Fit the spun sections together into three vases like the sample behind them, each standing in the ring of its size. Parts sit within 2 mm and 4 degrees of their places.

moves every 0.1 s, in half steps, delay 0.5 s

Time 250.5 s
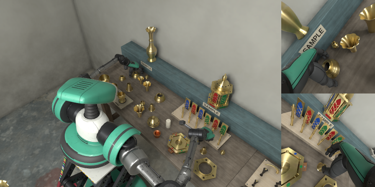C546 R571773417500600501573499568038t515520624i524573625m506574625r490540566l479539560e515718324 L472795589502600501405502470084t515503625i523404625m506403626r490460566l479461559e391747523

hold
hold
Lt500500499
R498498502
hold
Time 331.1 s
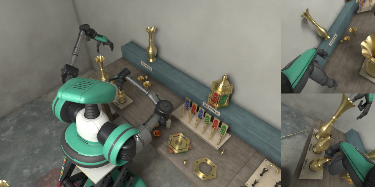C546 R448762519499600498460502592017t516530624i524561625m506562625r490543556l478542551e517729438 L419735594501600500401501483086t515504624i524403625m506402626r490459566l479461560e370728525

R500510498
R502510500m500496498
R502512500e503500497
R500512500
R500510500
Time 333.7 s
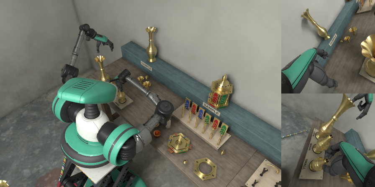C546 R448760518499600499460500592031t515523625i523569626m506570625r490542557l478542552e518728437 L419735594501600500401501483086t515504624i524403625m506402626r490459566l479461560e370728525

R573500434500524500500r500500502
R575500432500524498500
R577502431500524498500l501500501
R575502434500524498500
R572504437500522498500l501499501
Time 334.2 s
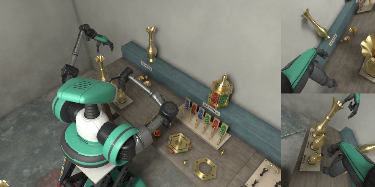C546 R456753511499600500468500595039t515520625i524574626m506574625r490540565l478540558e523726432 L419735594501600500401501483086t515504624i524403625m506402626r490459566l479461560e370728525

R563502443500520500500
R548504456498514500500e520496442
R529506473498510500500
R514504489
hold
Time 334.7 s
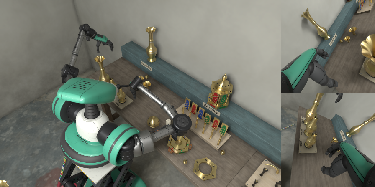C546 R476754493500600501490499599039t515520625i524574626m506574625r490540566l479540559e537727412 L419735594501600500401501483086t515504624i524403625m506402626r490459566l479461560e370728525

hold
hold
B501496498
B502486493
B504471486
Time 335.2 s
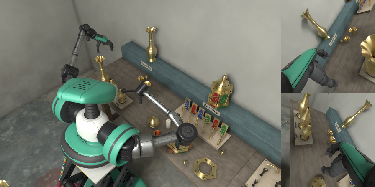C546 R485755485500600501500499600039t515520625i524574626m506574625r490540566l479539560e541727398 L419735594501600500401501483086t515504624i524403625m506402626r490459566l479461560e370728525

B507457479
B508447474
B509442471
B508442471
B508448474
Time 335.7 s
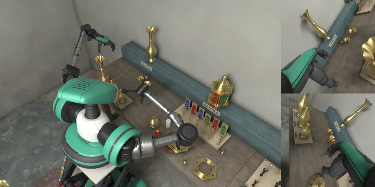C546 R487755483501600500501500600039t515520625i524574626m506574625r490540566l479539560e543727396 L424736592501600499401501485086t515504624i524403625m506402626r490459566l479461560e373728525

B506458479
R494498502499500498500 B504471485
B502486493
hold
hold
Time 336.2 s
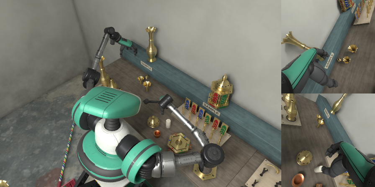C546 R520755459500600501511499599039t515520625i524574626m506574625r490540566l479539560e564727370 L468735574501600500400501494086t515504624i524403625m506402626r490459566l479461560e407728513

hold
hold
hold
hold
hold
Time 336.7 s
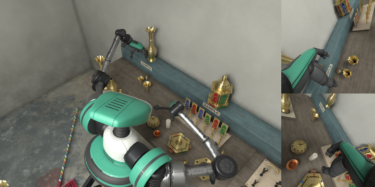C546 R531755449500600501514499599039t515520625i524574626m506574625r490540566l479539560e574727356 L482735566501600500400501498086t515504625i524403625m506402626r490459566l479461560e423728506

hold
hold
hold
L502502499500494500500t500496500i500504500m500504500
L503508501500486500500t500490500i500510500m500509500
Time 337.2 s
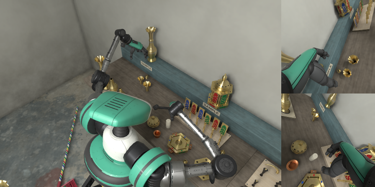C546 R531755450501600501514499599039t515520625i524574626m506574625r490540566l479539560e574727356 L482735567501600500400501498086t515504625i524403625m506402626r490459566l479461560e423728506

L504516505500478500500t500489500i500512500m500511500
L505522507500470500500t500489500i500511500m500512500
L505524507500466500500t500489500i500511500m500512500
L507526506500464500500t500490500i500505500m500505500
L507526508500464500500t500497500i500505500m500506500
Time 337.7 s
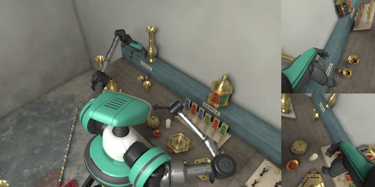C546 R531755450501600501514499599039t515520625i524574626m506574625r490540566l479539560e574727356 L482736567501600500400501495081t515501625i524405625m506405626r490459566l479461560e423728506

L507526508500464500500t500498500
L505526509500462500500
L507526508502462499500t500493499i500505499m500504499r500500498l500499498
L507526508502464499500t500499500i500501500m500501500r500501500l501500500
L507526506500464500500i500499500m500499500
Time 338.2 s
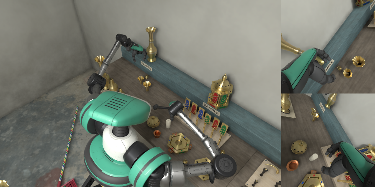C546 R530755450501600501514499599039t515520625i524574626m506574625r490540566l479539560e574727356 L484742568500600499406500467049t515485625i524421626m506420626r490459566l479461560e417733505

L507526506500464500500r500500501l500500501
L507528508500462500500t500501500
L507526508500462500500
L507526508500464500500
L507526506500464500500
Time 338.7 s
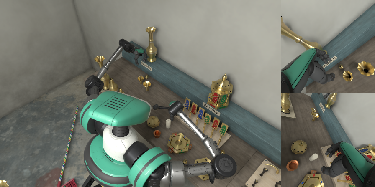C546 R530755450501600501514499599039t515520625i524574626m506574625r490540566l479539560e574727356 L486749571501600500422500437041t515481624i524425625m506425625r490460565l479461559e412736504

L507526506500464500500
L507526508500464500500e514504503
L507528508501462502500
L507526508501462502500
L507526506500464500500
